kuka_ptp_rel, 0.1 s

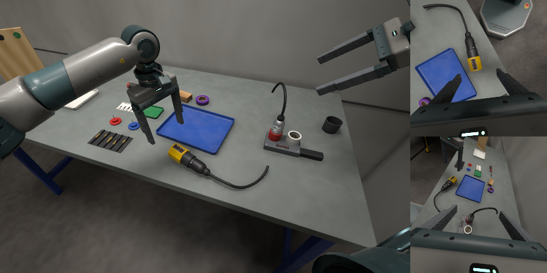R joints -3 75 42 110 -72 86 -36, 498 -512 1128, 57 49 -67, 76 -62 19, 128. L joints 86 7 -76 83 -92 99 103, 605 -74 965, -5 -8 -100, -45 89 -5, 107. Torso joints 658. Camera 132 -32 1386, 67 -24 -70, -35 -94 0

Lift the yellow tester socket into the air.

R: PTP_REL {A1 -0.01, A2 -0.01, A3 0.02, A4 0.12, A5 -0.04, A6 -0.01, A7 0.10}
L: PTP_REL {A1 -1.11, A2 -0.26, A3 -0.65, A4 -0.17, A5 -0.82, A6 -0.87, A7 0.23}
L: GRIP(99.7)
